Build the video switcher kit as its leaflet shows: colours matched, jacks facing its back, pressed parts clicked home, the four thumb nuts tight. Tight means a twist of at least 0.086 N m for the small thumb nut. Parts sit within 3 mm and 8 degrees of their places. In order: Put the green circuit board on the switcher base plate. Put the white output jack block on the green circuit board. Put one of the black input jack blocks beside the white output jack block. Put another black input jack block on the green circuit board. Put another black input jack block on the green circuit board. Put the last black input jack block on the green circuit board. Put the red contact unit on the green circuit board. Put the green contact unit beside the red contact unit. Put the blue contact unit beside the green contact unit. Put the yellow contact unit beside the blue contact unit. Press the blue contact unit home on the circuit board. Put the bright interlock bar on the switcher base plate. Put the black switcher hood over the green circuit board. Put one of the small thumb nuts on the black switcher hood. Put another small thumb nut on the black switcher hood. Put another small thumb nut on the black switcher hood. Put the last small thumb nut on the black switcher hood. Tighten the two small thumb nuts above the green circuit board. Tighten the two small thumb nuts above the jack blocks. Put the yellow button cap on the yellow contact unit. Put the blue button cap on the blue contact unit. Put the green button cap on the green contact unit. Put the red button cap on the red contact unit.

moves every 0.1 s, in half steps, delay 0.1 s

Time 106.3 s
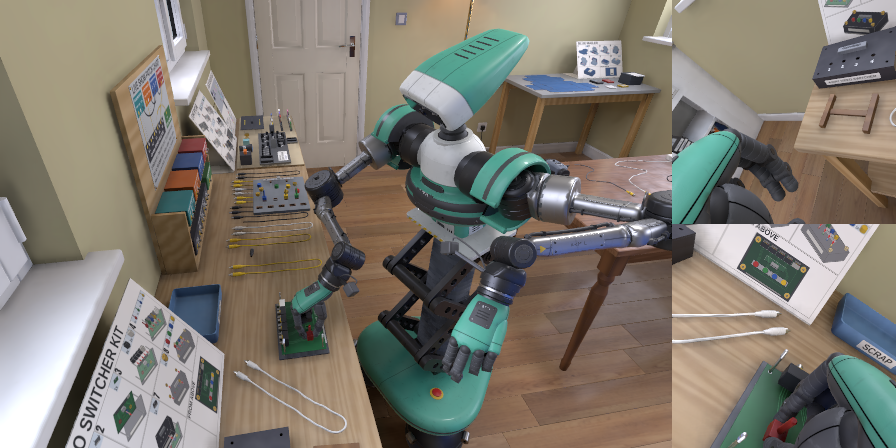C532 R482693430502599486402500481003t516533624i516557626m506545563r490543556l478542551e491645526 L553651372500600500561500580022t515472624i524435625m507435625r490460566l479461559e652598408

R500496500
R500494500
R500494500
hold
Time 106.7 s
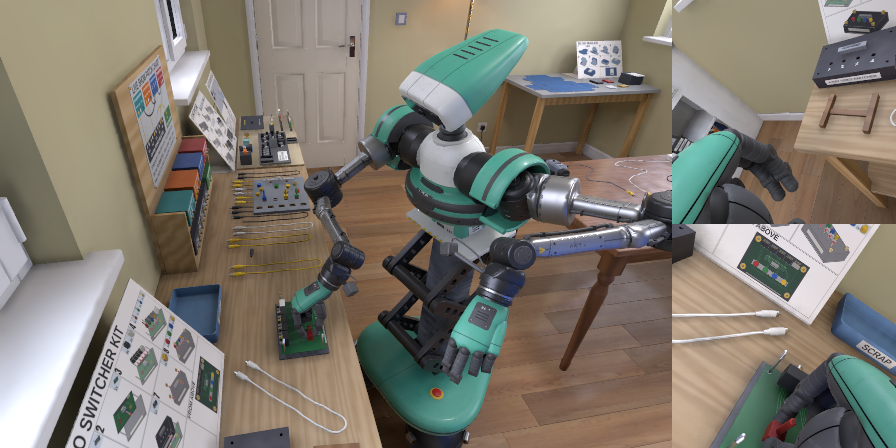C532 R482693430503599487402500481003t516533624i516557626m506545563r490543556l478542551e491645526 L553652371500600500561500580022t515472624i524435625m507435625r490460566l479461559e652598408

R503496501
hold
hold
Rt501519494i504479492
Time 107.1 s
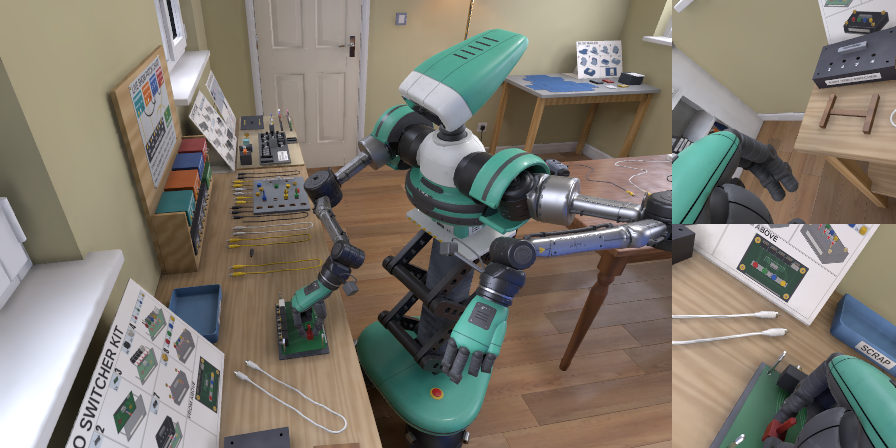C532 R482692430503599487402500481003t516533624i516558626m506545563r490543556l478542551e491645526 L553651371500600500561500580022t515472624i524435625m507435625r490460566l479461559e652598408

R500500500t500506498i501493498
Rt500499500i499500500
R502496499500498500500t499499500i497501500
R500474500t499498500i499501500
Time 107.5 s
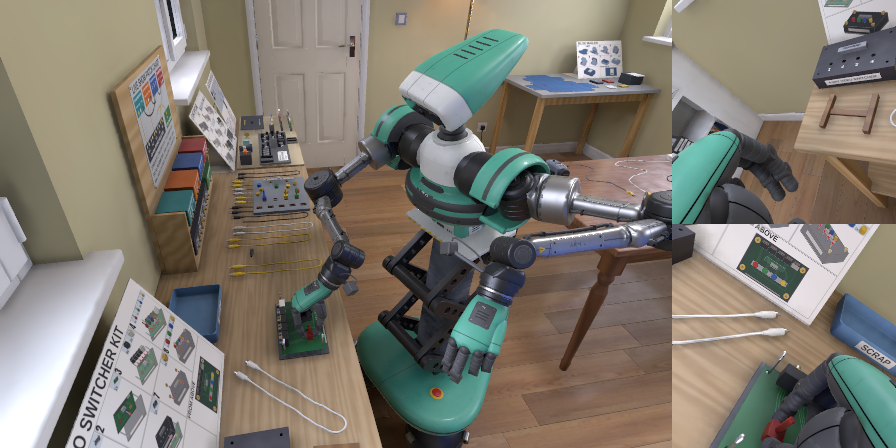C532 R482693430503599487402500481006t517532624i517560627m506545563r490543556l478542551e491645526 L553651371500600500561500580022t515472624i524435625m507435625r490460566l479461559e652598408

R499448506t500498500i499501499
R496430519500496500500t499495500i498506499m500500502r500499501l500499501e479472515
R491430540500492500500t499497500m500501504r500497503l501498503e469472536
R482450569501484502500m500500505r500498506l500498505e462482575
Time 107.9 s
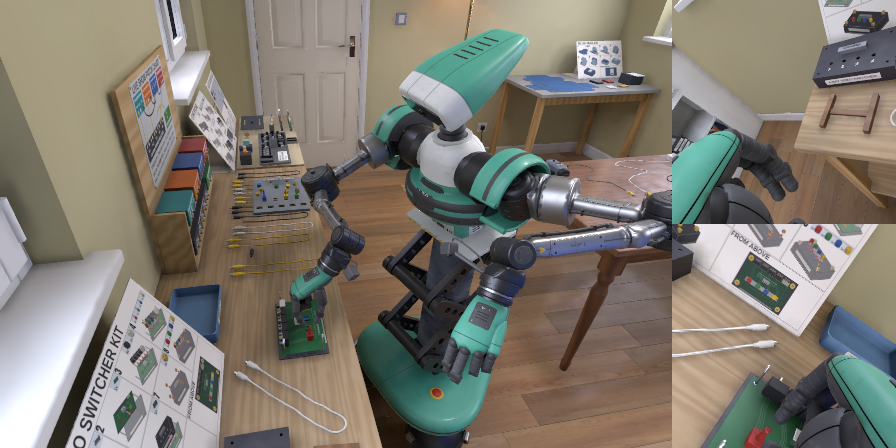C532 R482680434503599487403500477012t516528624i515565626m506545565r490541557l478541552e487640529 L553652371500600500561500580022t515472624i524435625m507435625r490460566l479461559e652598408

R476478595500476500500i500501500m500499507r500499504e463494608
R470496608500472500500m500499504r500500503e471498630
R471502613502472499500r500500502l501500502e482494636
R472502611502474499500m500500502r500500502e494488635
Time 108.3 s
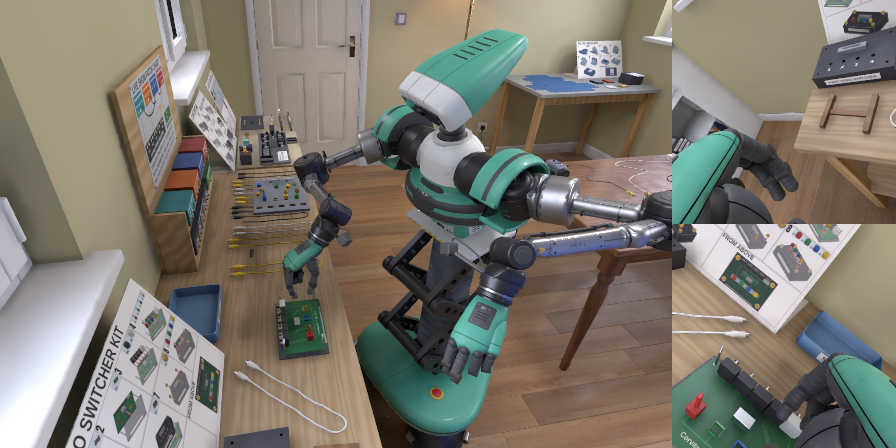C532 R476677455505599488408499460013t515527624i515566626m507544571r490540562l478539556e480639555 L553651371500600500561500580022t515472624i524435625m507435625r490460566l479461559e652598408

R474502610502474499500r500500502l501500502e507480636
R473502609500472500500m500500502r500500502l500500502e518474636
R473500609500472500500m500500502r500500502e531466632
R474502610502474499500r500500502l500500502e540460625
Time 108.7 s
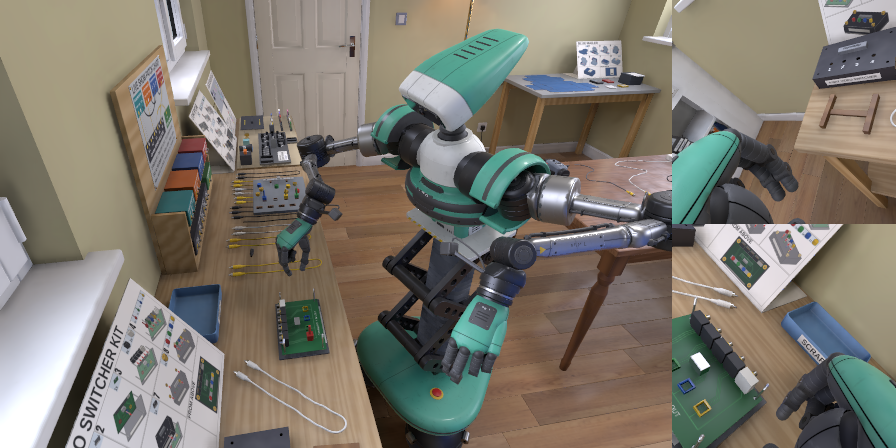C532 R470677478507599489418499443012t515527624i515566626m507544573r490540565l478539559e484633583 L553652371500600500561500580022t515472624i524435625m507435625r490460566l479461559e652598408

R476500609502474499500
R479502610500472500500
R479500610500472500500
R480500611500474500500
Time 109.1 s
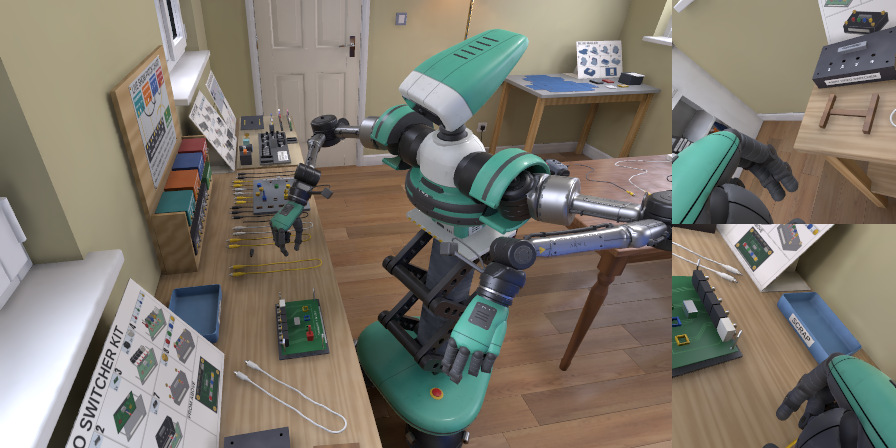C532 R466677501509599491431499427012t515527624i515566626m507544574r490540566l479539560e496623607 L553651371500600500561500580022t515472624i524435625m507435625r490460566l479461559e652598408

R482500612500474500500
R484502611502472499500
R486502610502472499500
R489502610502474499500
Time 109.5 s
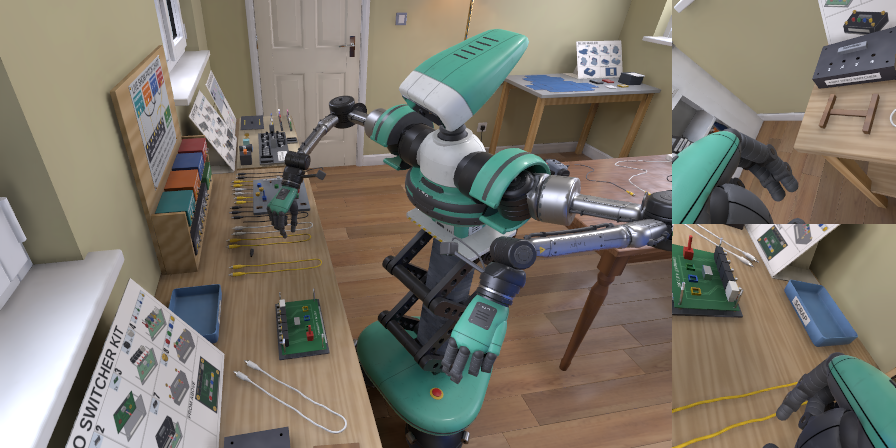C532 R463678525510599493447500415012t515527624i515566626m507544574r490540566l479539560e512611620 L553651371500600500561500580022t515472624i524435625m507435625r490460566l479461559e652598408

R491502613500474500500e562466530
R494502614502472499500
R495502613502472499500
R497502612502472499500
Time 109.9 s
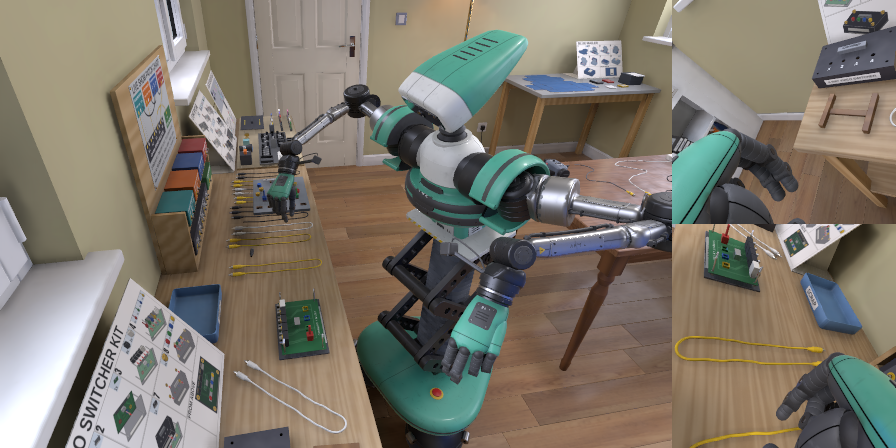C532 R461678548511599495464499407012t515527624i515566626m507544574r490540566l479539560e524605625 L553651371500600500561500580022t515472624i524435625m507435625r490460566l479461559e652598408

R500502612501472497500
R501502611501470497500
R503502610502470499500
R504502611502472499500
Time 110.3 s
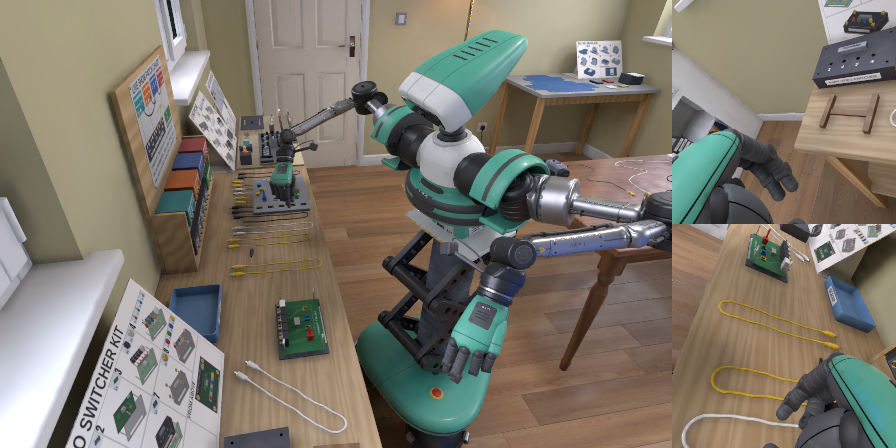C532 R461678572512599497483499401012t515527624i515566626m507544574r490540566l479539560e530604627 L553651371500600500561500580022t515472624i524435625m507435625r490460566l479461559e652598408

R502504613502472499500
R502502613502472499500
R504504611503472498500
R505506609503472498500
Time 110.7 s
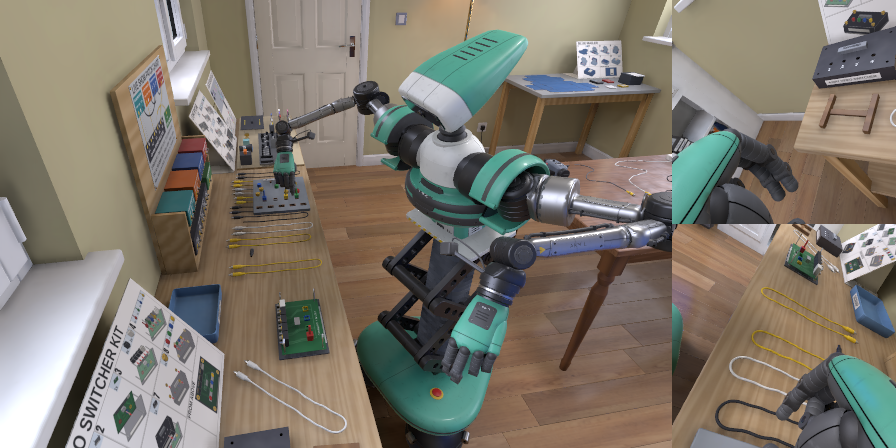C532 R462678593512599499500499400012t515527624i515566626m507544574r490540566l479539560e531604627 L553651371500600500561500580022t515472624i524435625m507435625r490460566l479461559e652598408

R504512597502472496500
R501526565501482497500
R500538532502492499500
R502528511
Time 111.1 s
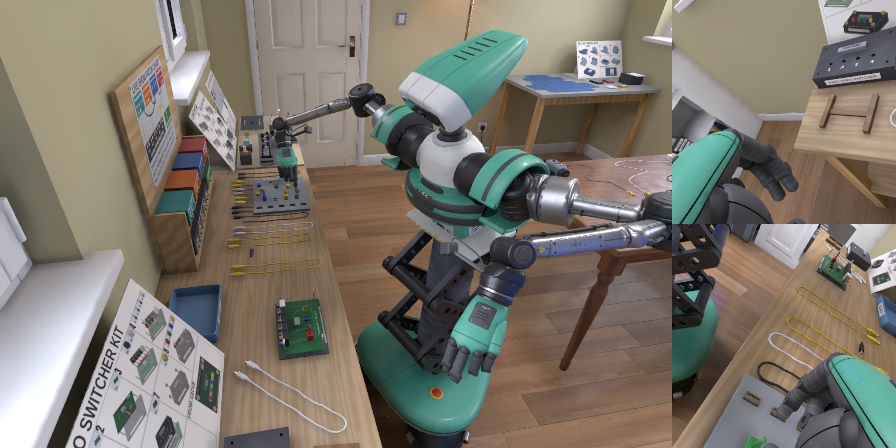C532 R463683610512599500515498401012t515527624i515566626m507544574r490540566l479539560e526607626 L553651371500600500561500580022t515472624i524435625m507435625r490460566l479461559e652598408

R501510502
hold
hold
R502516499502500499500t500498500i500502499
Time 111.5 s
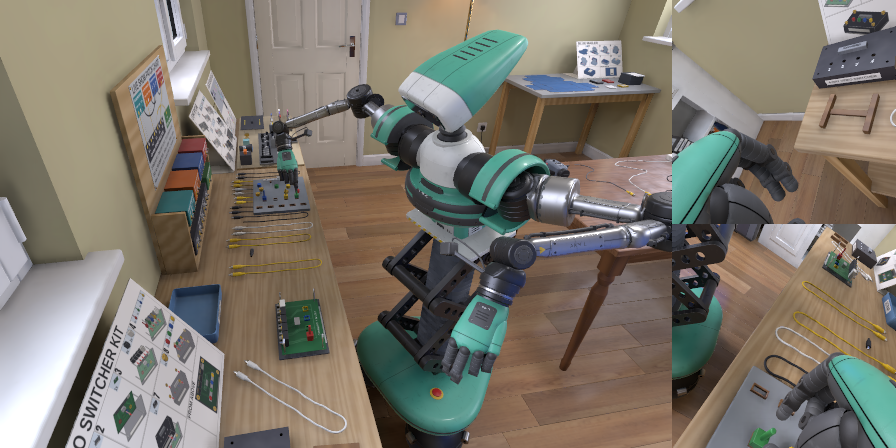C532 R463684611512599501515499401012t515527624i515566626m507544574r490540566l479539560e525607626 L553651371500600500561500580022t515472624i524435625m507435625r490460566l479461559e652598408

R502532499503500498500
R502536499i500502500
R502530499
R500524500
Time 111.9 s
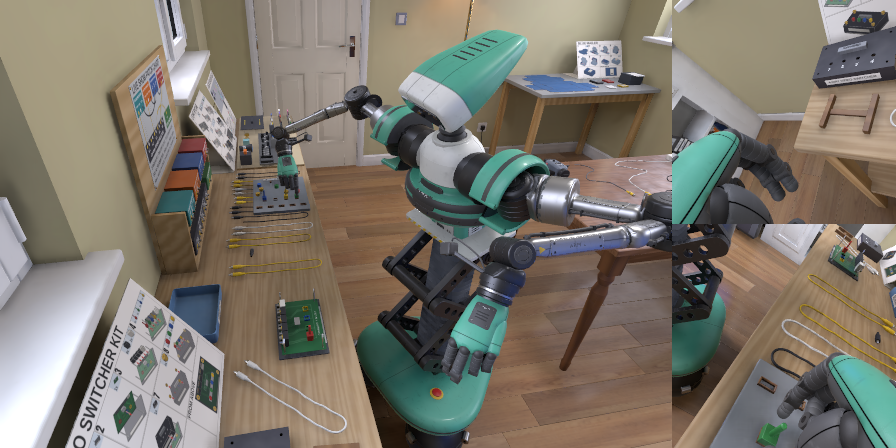C532 R463691610513599502515500401015t515525624i515568625m507544574r490540566l479539560e523608625 L553651371500600500561500580022t515472624i524435625m507435625r490460566l479461559e652598408

R501518502
R501512502
R500504500
hold
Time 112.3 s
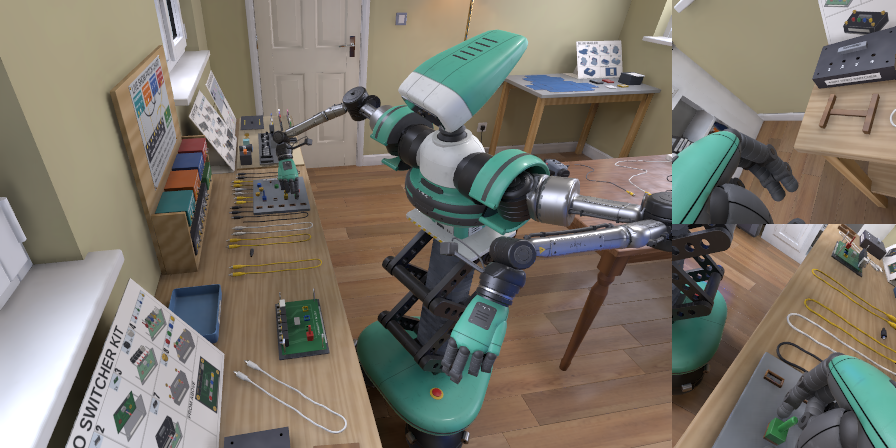C532 R463693611513599503515501401015t515525624i515568626m507544574r490540566l479539560e522609625 L553651371500600500561500580022t515472624i524435625m507435625r490460566l479461559e652598408

hold
Rt500504500i500495500
hold
Rt500504500i500494500
Rt500504500i501494500
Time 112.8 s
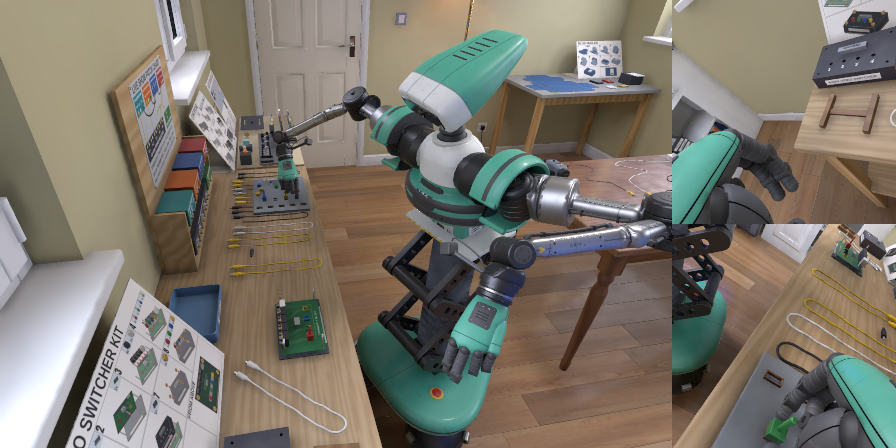C532 R463693611513599503515501401009t515529624i515563626m507544574r490540566l479539560e522609625 L553651371500600500561500580022t515472624i524435625m507435625r490460566l479461559e652598408

Ri501494500
Rt500503500i501494500
Rt500503500i500500499
Rt500502499i500495498l500500499
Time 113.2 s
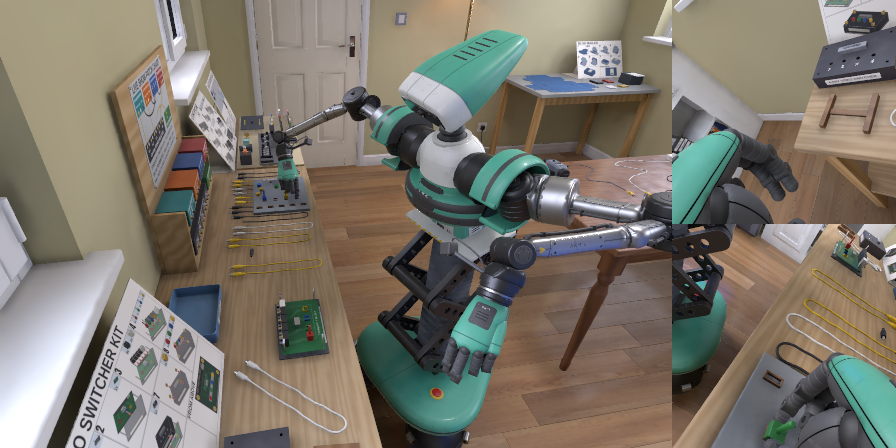C532 R463693611513599503515501401005t515531624i516560626m507544574r490540566l479539560e522609625 L553651371500600500561500580022t515472624i524435625m507435625r490460566l479461559e652598408

Rt500507498i501489497m500500498r500500498l500500498
Rt501512496i503484495m500500497r500500497l501500497
R500492500t501513496m500500497
R500480500t501514496i502484494m500500497r500500497l501501497
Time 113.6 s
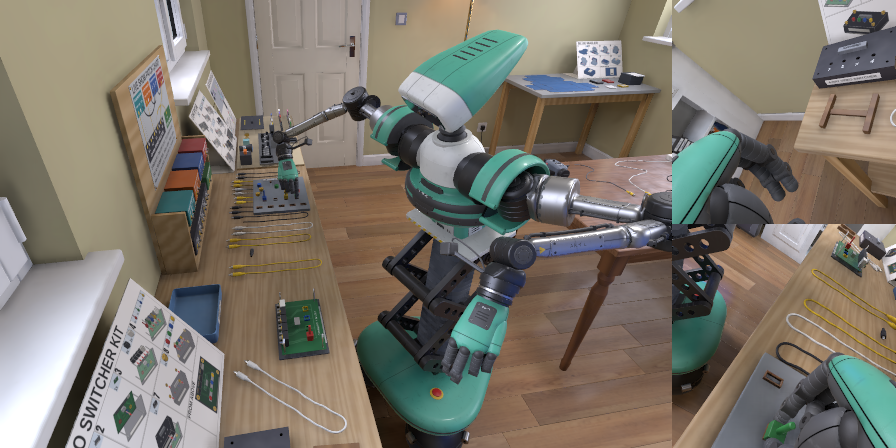C532 R463693610513599503515500401004t515532624i517558626m507544571r490540563l479539557e522609625 L553652371500600500561500580022t515472624i524435625m507435625r490460566l479461559e652598408

R500468500m500500497r500500497
R500464500m500500497l500500498
R500470500m500500497r500500497l500500498
R500484500
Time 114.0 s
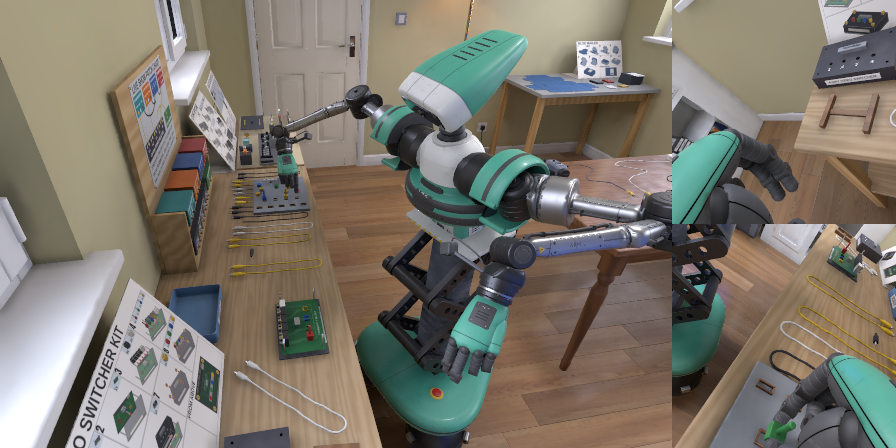C532 R463686611513599503515501401004t515532624i516558626m507544568r490540560l479540555e525607626 L553651371500600500561500580022t515472624i524435625m507435625r490460566l479461559e652598408

Rt502514496m500500497r500501497l500501498
hold
Rm500500497r500501498l500501498
R502486499
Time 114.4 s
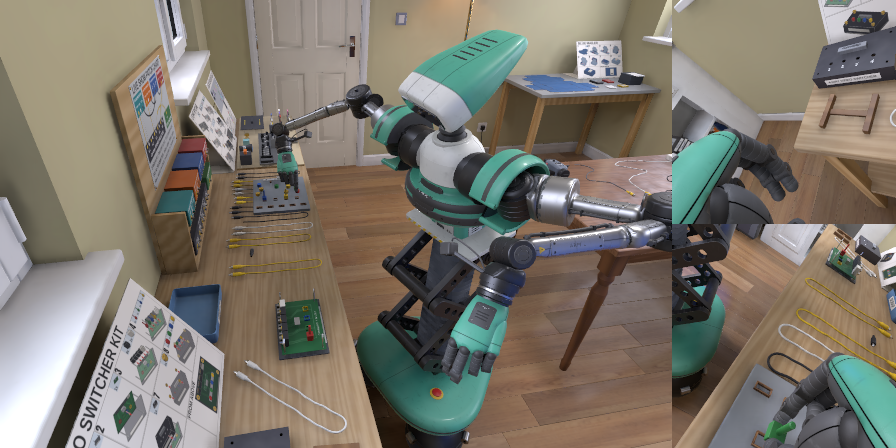C532 R463686611513599503515501401004t515532624i516558626m507544565r490541557l478541552e525607626 L553651371500600500561500580022t515472624i524435625m507435625r490460566l479461559e652598408

R501462497
R498450477500504500500m500501499r500501499l500501499e522496507
R499456442500514500500
R497470415500524500500
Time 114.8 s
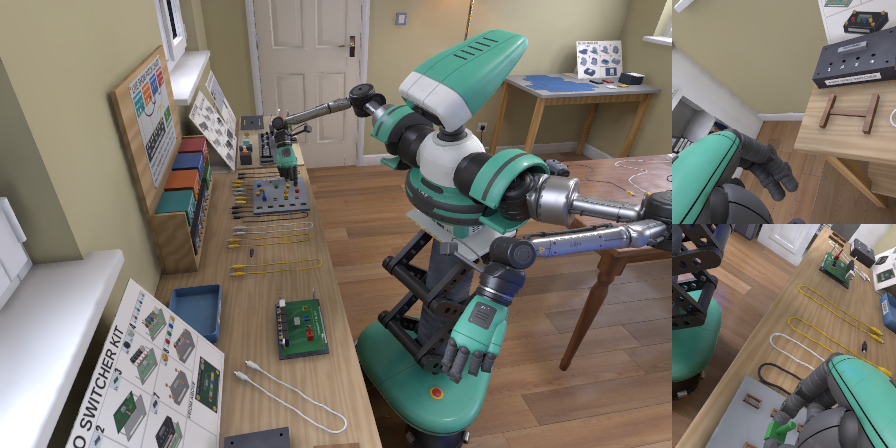C532 R463678607513599502513501401004t515532624i516558626m507545563r490542556l478542551e527606626 L553651371500600500561500580022t515472624i524435625m507435625r490460566l479461559e652598408

R498486399502528499500r499501499
R495496391500528500500
R496500389500528500500
R497500390500530500500
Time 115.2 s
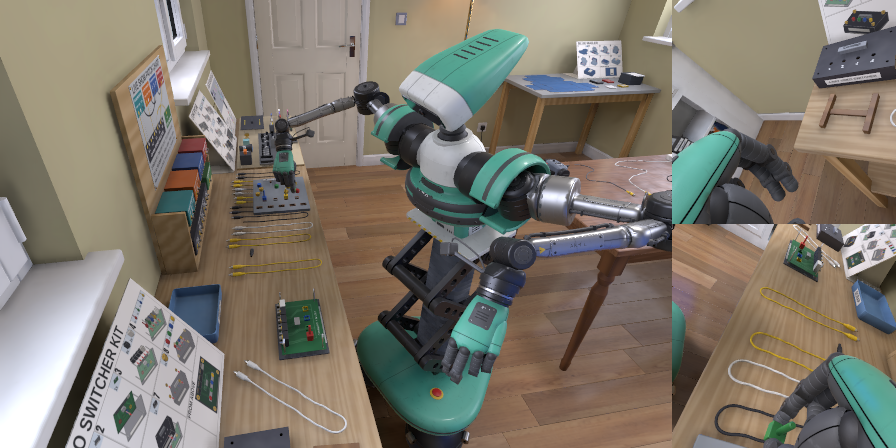C532 R462676586514599501493502400004t515532624i516558626m507545563r490542556l478542551e531604627 L553652371500600500561500580022t515472624i524435625m507435625r490460566l479461559e652598408

R497500390500530500500
R496498389498530501500
R499498389498528501500
R501498390500528500500
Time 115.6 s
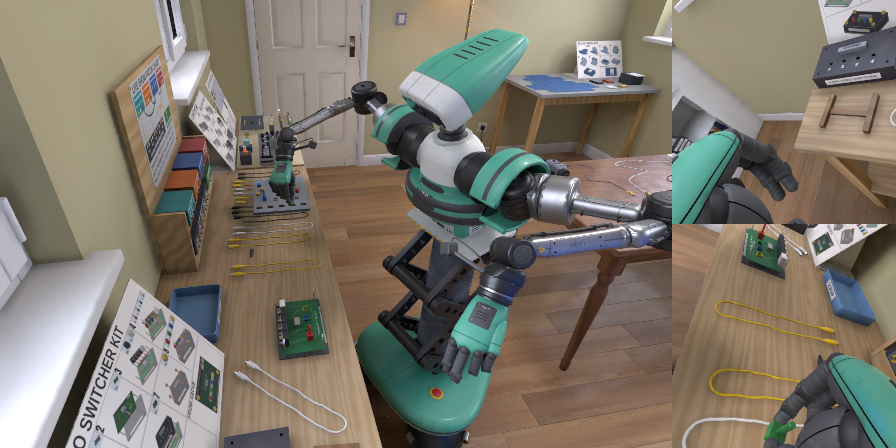C532 R461676560514599499470503405004t515532624i516558626m507545563r490542555l478542551e527604626 L553651371500600500561500580022t515472624i524435625m507435625r490460566l479461559e652598408

R503500388500530500500
R503500388498530501500
R506498389498530501500
R509498389500530500500
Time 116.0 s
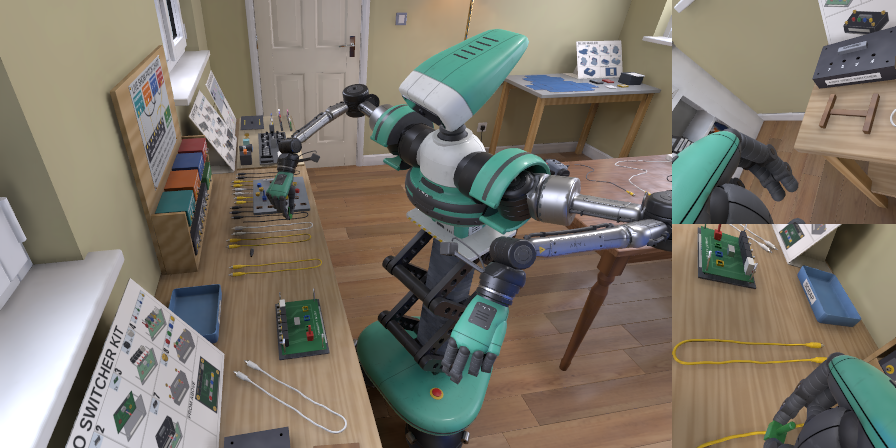C532 R462676539514599496453504412004t515532624i516558626m507545563r490542555l478542551e520606624 L553651371500600500561500580022t515472624i524435625m507435625r490460566l479461559e652598408

R510500388500530500500
R511500390500528500500
R513498392500530500500
R515498392500530500500e426558432
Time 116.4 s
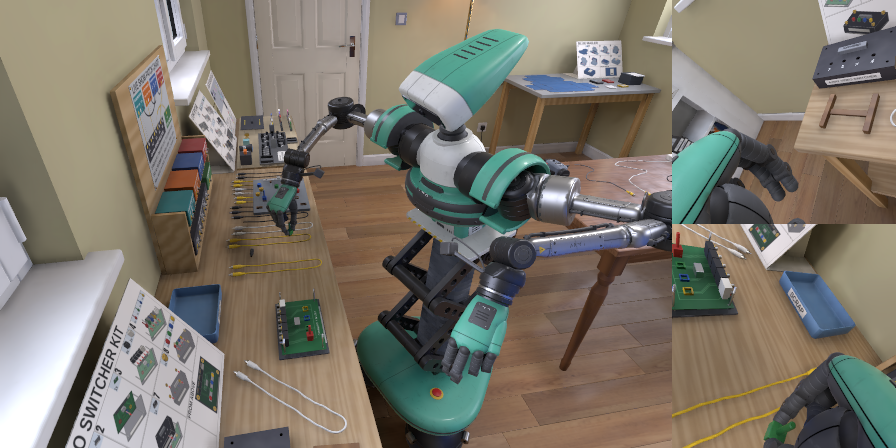C532 R464676513514599494433505426004t515532624i516558626m507545563r490542555l478542551e503618614 L553651371500600500561500580022t515472624i524435625m507435625r490460566l479461559e652598408

R517498391500530500500e426556417
R521500390500530500500e430556405
R523500392500530500500e436554393
R524500394500530500500e445550382
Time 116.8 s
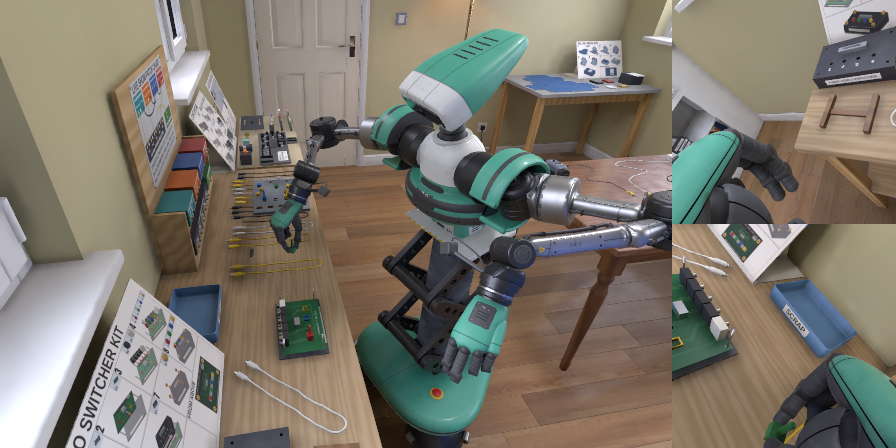C532 R468676490513599491419506442004t515532624i516558626m507545563r490542555l478542551e488630594 L553651371500600500561500580022t515472624i524435625m507435625r490460566l479461559e652598408

R527498394502530499500e455542375
R529500395502528499500e466534370
R528500393500528500500e477528368
R528500393500528500500e490522366
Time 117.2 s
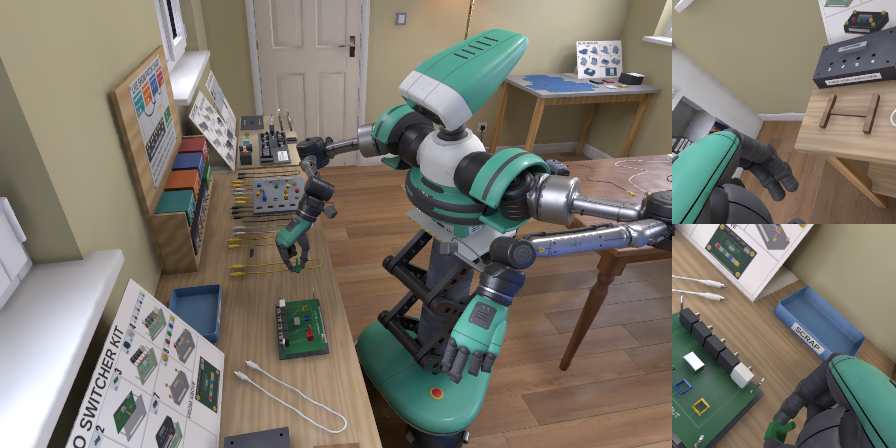C532 R473676470512599490410507458004t515532624i516558626m507545563r490542555l478542551e482636574 L553651371500600500561500580022t515472624i524435625m507435625r490460566l479461559e652598408

R528498393500530500500e502514365
R529502397502530499500e512508370
R528508400500528500500e524506376
R524522418500522500500e528508403
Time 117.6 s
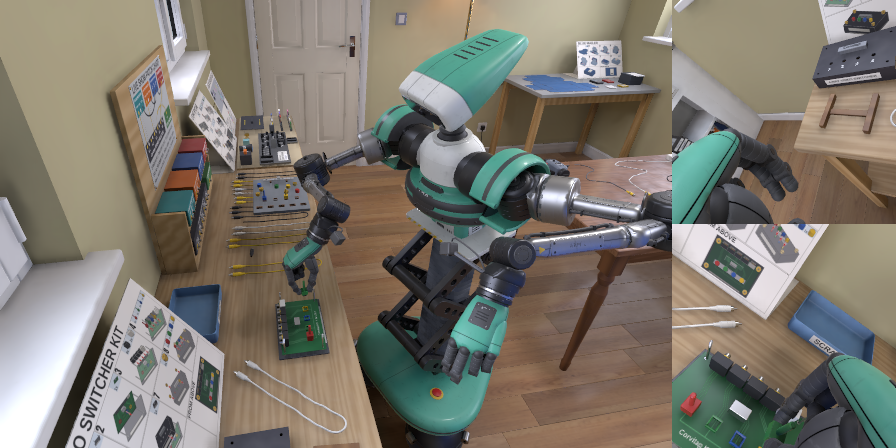C532 R479676448510599488403508478004t515532624i516558626m507545563r490542555l478542551e482639546 L553652371500600500561500580022t515472624i524435625m507435625r490460566l479461559e652598408

R515542448500514500500e525514444
R506554477e517520479
R501554494e509520499
R500538500
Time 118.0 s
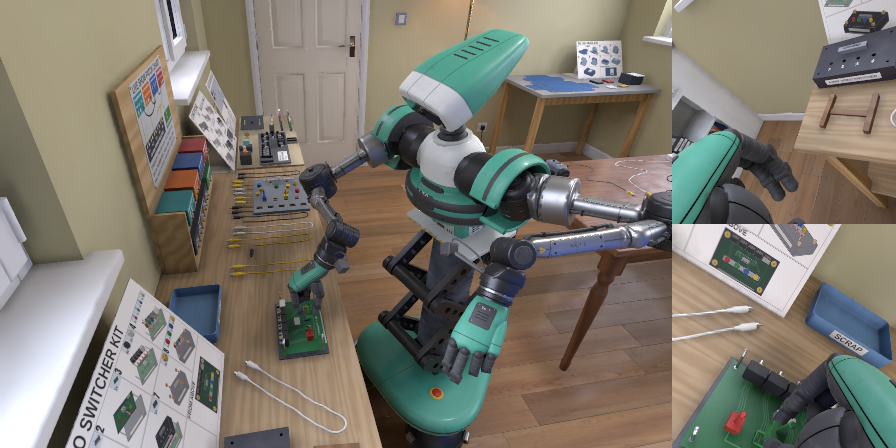C532 R482686438509599488401508487004t515532624i516558626m507545563r490542555l478542551e487643531 L553652371500600500561500580022t515472624i524435625m507435625r490460566l479461559e652598408

R500518500
R500502500i503486495r500501500
hold
hold
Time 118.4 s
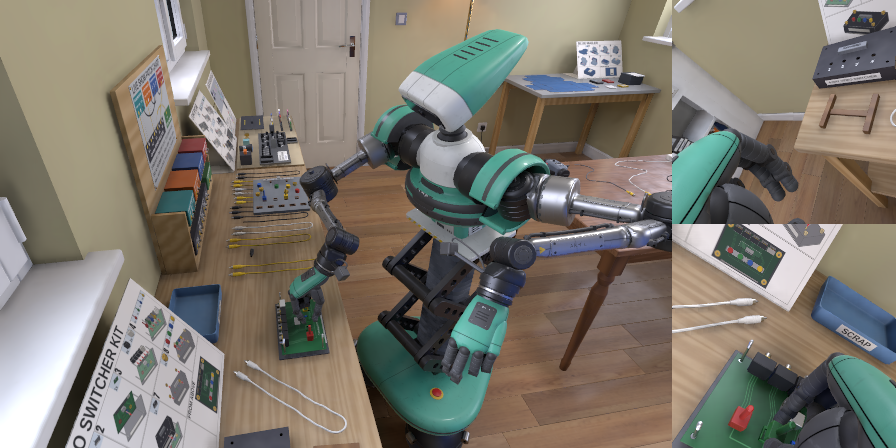C532 R482689438509599488401507487004t515532624i516558626m507545563r490543556l478542551e487644532 L553651371500600500561500580022t515472624i524435625m507435625r490460566l479461559e652598408

R498508501497500499500
R497514499
R497514499498498501500
R498508501
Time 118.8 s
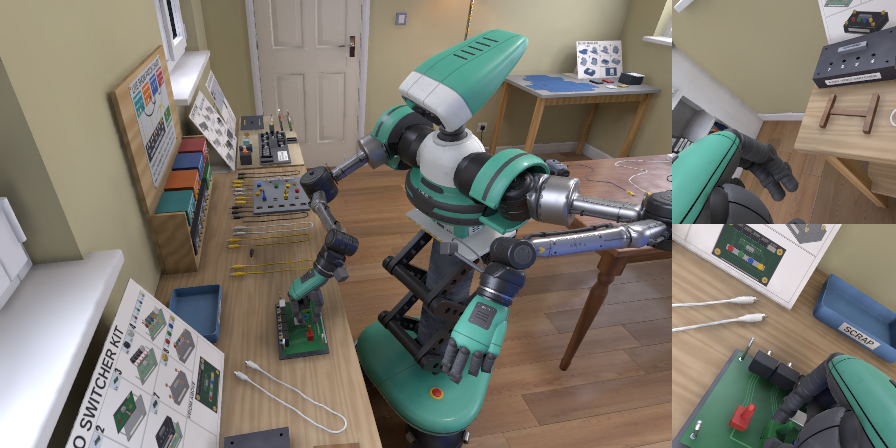C532 R481691438509599486401507487004t515532624i517558626m507545563r490543556l478542551e487645532 L553651371500600500561500580022t515472624i524435625m507435625r490460566l479461559e652598408

R499506503
R498506501
R498508501
R500508500
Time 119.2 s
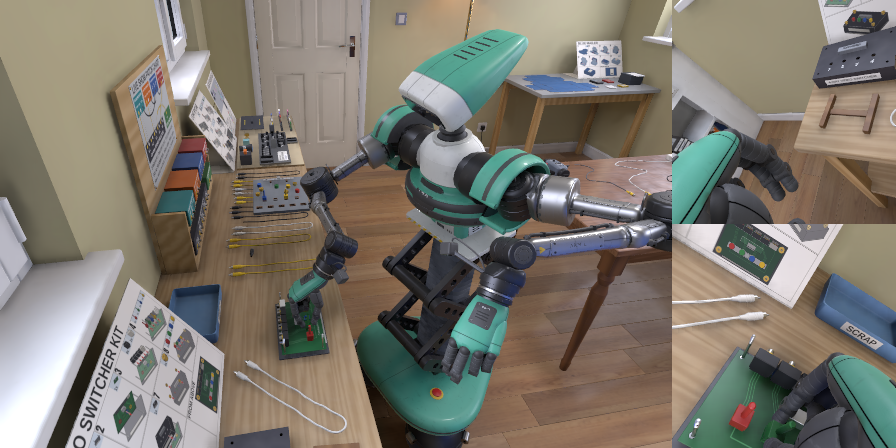C532 R481692438509599486401507486004t515532624i517558626m507545563r490543556l478542551e488645533 L553651371500600500561500580022t515472624i524435625m507435625r490460566l479461559e652598408

R500508500
R500508500
hold
hold
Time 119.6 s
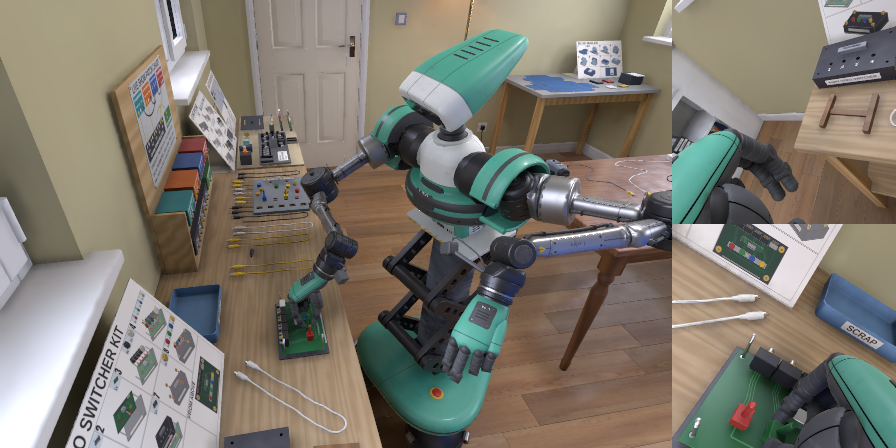C532 R481692438509599486401507486004t515532624i517558626m507545563r490543556l478542551e488645533 L553651372500600500561500580022t515472624i524435625m507435625r490460566l479461559e652598408

R500512500t503521492i502480491
R500516500t504525490i503476489
R500516500
R500518500t504525490
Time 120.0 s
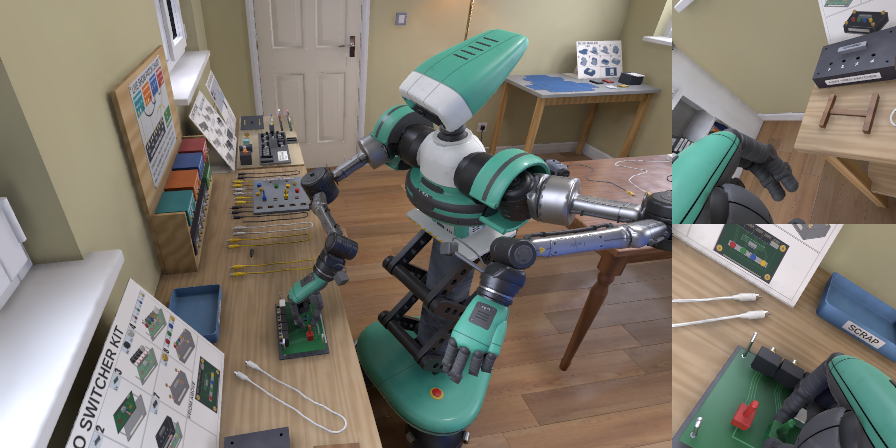C532 R481693438508599486401506486003t516533624i516558625m507545563r490543556l478542551e488646533 L553651372500600500561500580022t515472624i524435625m507435625r490460566l479461559e652598408

R500520500
hold
R501512502
R500506500
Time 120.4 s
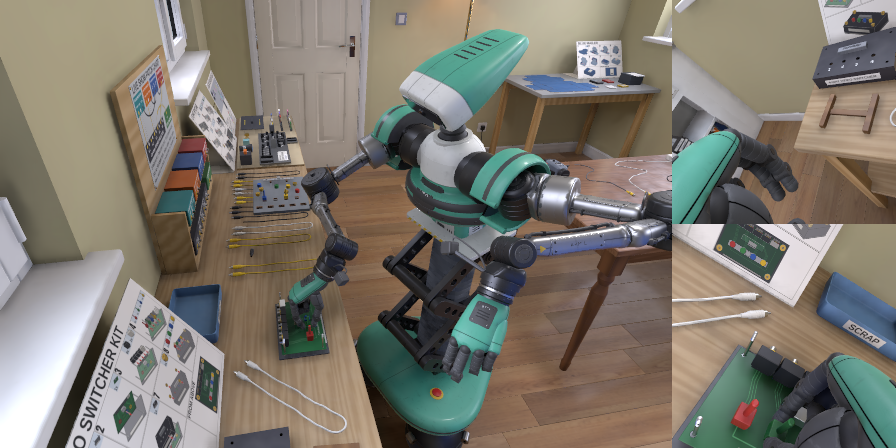C532 R481693438508599486401506486003t516533624i517558625m507545563r490543556l478542551e488646533 L553651372500600500561500580022t515472624i524435625m507435625r490460566l479461559e652598408

R500500500
R500494500
R500492500
R500490500
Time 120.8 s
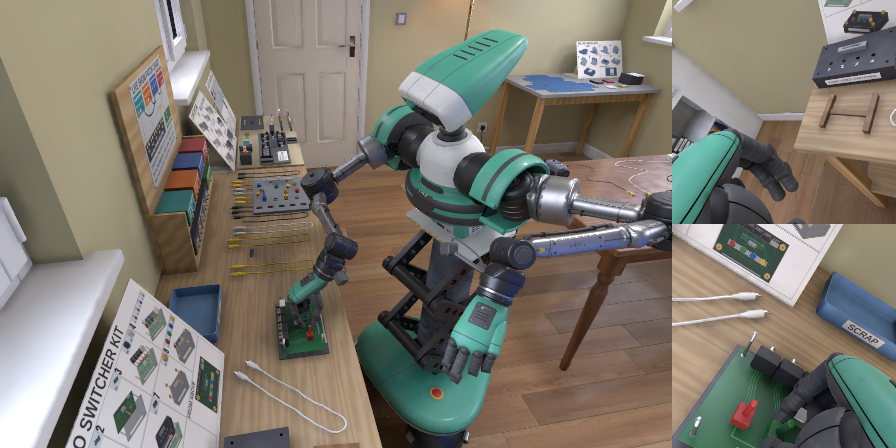C532 R481693438509599486401507486003t516533624i517558625m507545563r490543556l478542551e488646533 L553652371500600500561500580022t515472624i524435625m507435625r490460566l479461559e652598408

hold
hold
hold
R503502501t501513496i501487495
R506506501t500501500i500499500
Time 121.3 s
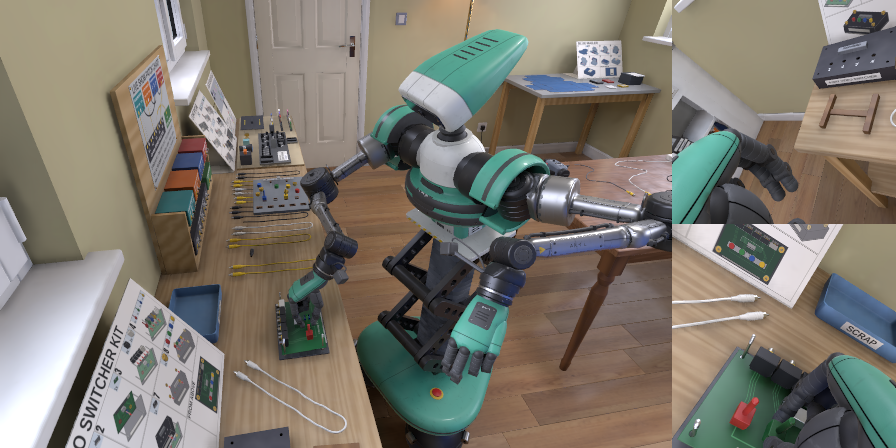C532 R481692438509599486401507486003t516533624i517558626m507545563r490543556l478542551e488646533 L553651371500600500561500580022t515472624i524435625m507435625r490460566l479461559e652598408

Rt500499500i500501500
R503498501t501498500i501501500
R501480502t500498500i500501500
R498460501t500497500i500501500e492480498
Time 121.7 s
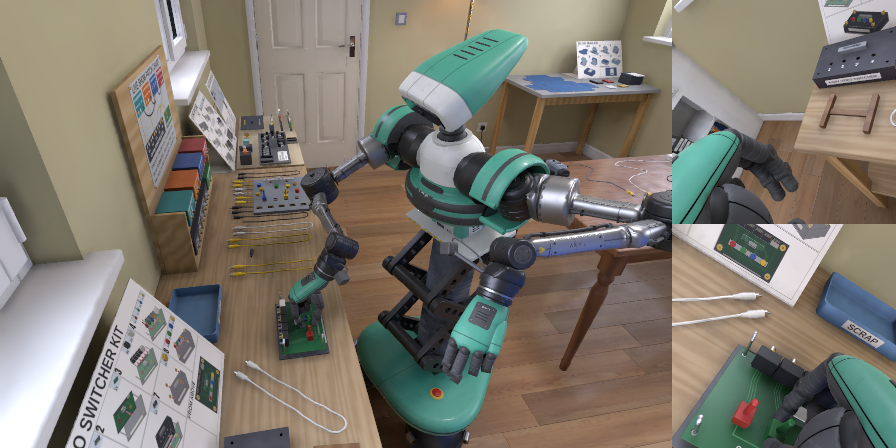C532 R481692438509599486401507486007t516532624i517562626m507545563r490543556l478542551e488646533 L553651371500600500561500580022t515472624i524435625m507435625r490460566l479461559e652598408

R498444501t500496500i499505499m500499504r500498504l501498502e489472495
R497438502t500498500i499504499m500500504r500499504l500499502
R498446501m499499507r500498507l500499504
R497458499t499500501i499501500m499500504r500500504l500499503
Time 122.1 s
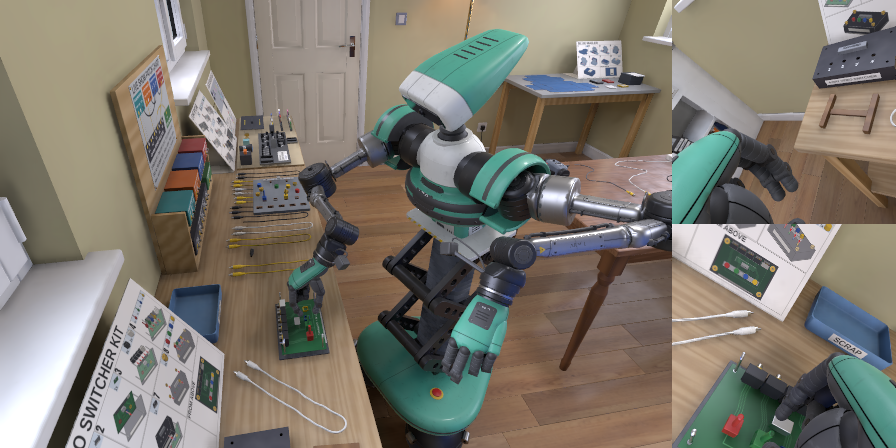C532 R481680438509599486401507486012t516528624i516566625m507545567r490542560l478541553e486641532 L553651371500600500561500580022t515472624i524435625m507435625r490460566l479461559e652598408

R499478498m499501504r500500504l501497504
R500492500m500499504r500500502l501498503
Rm500499504r500500502l501500504
Rr500500502
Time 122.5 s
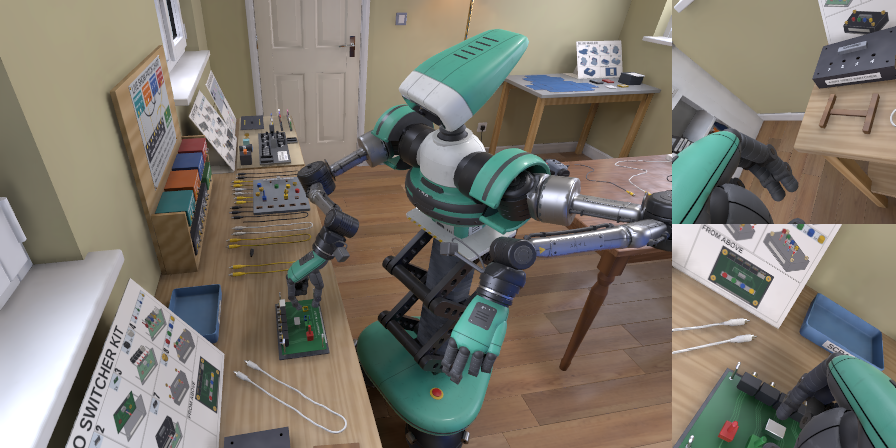C532 R481677438509599486401507486012t515528625i515566626m506543573r490541564l479539558e486640532 L553652371500600500561500580022t515472624i524435625m507435625r490460566l479461559e652598408

hold
Rr500499501 B497493499
Rm500500501 B493481498
B488468498
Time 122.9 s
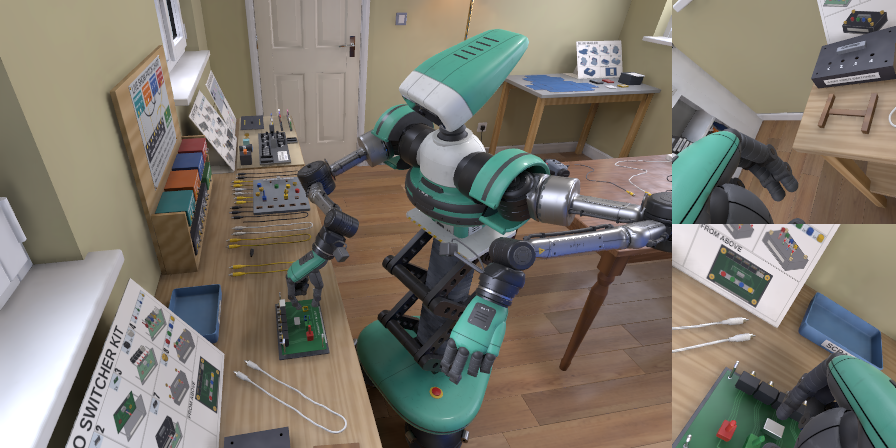C532 R480677441509599487401507486012t515528625i515566626m506543574r490541566l479539560e485640536 L552653374500600501561500579022t515472624i524435625m507435625r490460566l479461559e651598411

B485460497
B484457497
B486461497
B488469498
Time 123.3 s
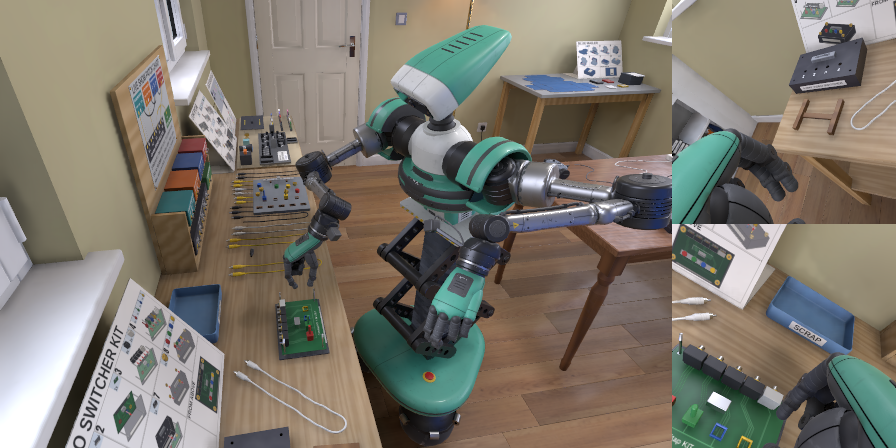C532 R476677462509599486401507487011t515528625i515566626m506543574r490540566l479539560e482640555 L548651394500600500561500579022t515472624i524435625m507435625r490460566l479461559e647598429

B492480498
hold
hold
hold
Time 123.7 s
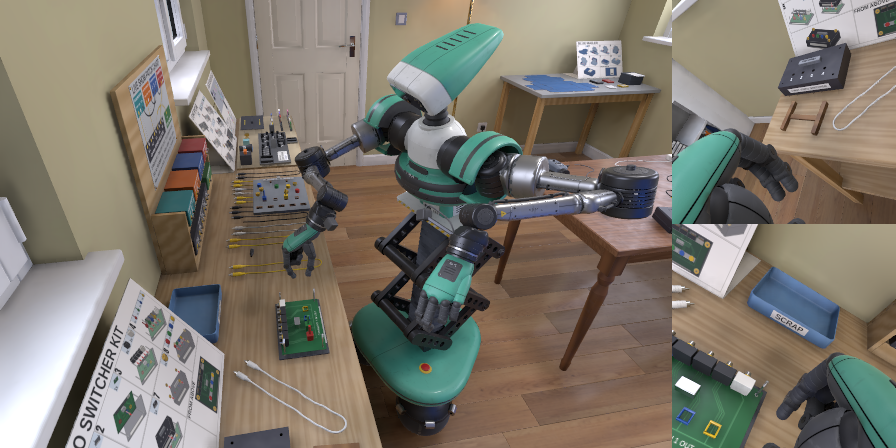C532 R476677467509599486401507487011t515528625i515566626m506543574r490540566l479539560e482640560 L547651399500600500562500579022t515472624i524435625m507435625r490460566l479461559e646598434

hold
hold
hold
hold
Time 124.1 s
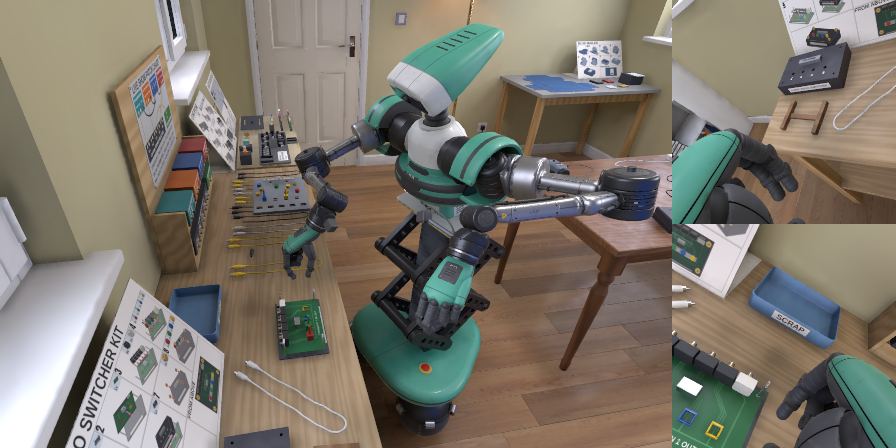C532 R476677467509599486401507487011t515528625i515566626m506543574r490540566l479539560e482640560 L547651399500600500562500579022t515472624i524435625m507435625r490460566l479461559e646598434

hold
R493500525500492500500
R485498552500484500500
R474498579498476501500
